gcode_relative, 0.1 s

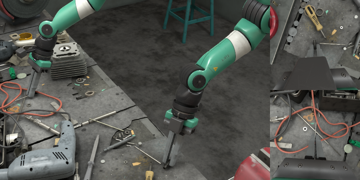R 312 -360 18, 42 -6 -90, -6 -100 4, 2. L 201 179 17, 38 8 -92, 19 -98 0, 10. Base. Camera 714 539 721, -57 -56 -60, -70 71 1

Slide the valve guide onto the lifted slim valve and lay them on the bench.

T1 G91 G1 X-0.6 Y1.4 Z0.0 A-2.7 B-1.9 C0.2 S0.3
T2 G91 G1 X-0.3 Y-0.1 Z1.9 A0.0 B0.0 C0.0 S0.0
